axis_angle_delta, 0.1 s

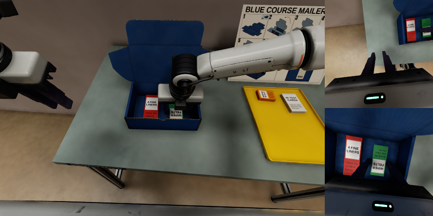R 478 -42 22, 25 0 -97, 0 -100 0, 70. L 374 273 192, 26 0 -97, 0 -100 0, 28. Base. Head 2 54. Camera 143 2 497, 59 2 -81, 3 -100 0

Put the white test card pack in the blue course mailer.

right position: 0.0 0.0 1.3; rotation: 1.00 -0.08 -0.03 0.1
left position: 0.0 0.0 0.0
head: 0.1 -0.2
